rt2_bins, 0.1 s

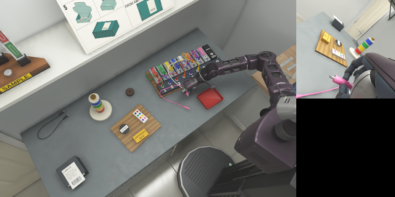R 474 -117 130, 14 19 -97, 50 83 24, 2, tips 16 28 90, 17 47 91, 5 38 52, -9 37 47, -19 35 42. Base. Camera 265 445 1261, 28 -32 -91, -77 -64 -2

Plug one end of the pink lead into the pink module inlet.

0 118 120 123 128 128 138 255 128 128 128 128 128 128 128 128 128 128 128 128 128 128 128 128 128 128
